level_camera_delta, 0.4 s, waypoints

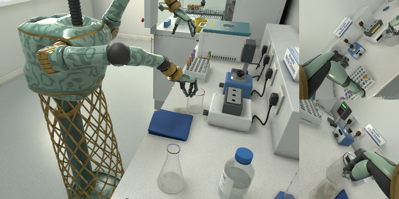R 169 497 808, 17 99 3, 97 -17 15, 1, tips 13 31 105, 18 44 106, 3 45 106. L 165 323 1093, 0 100 0, -94 0 34, 81, tips 13 10 103, 18 -89 104, 3 -89 105. Camera 582, 0 55 84, 100 0 0

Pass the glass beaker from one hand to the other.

R496482498500500500499t504534480i497475486m501489493 L501501485497500502483t500488501i500513501m500512500
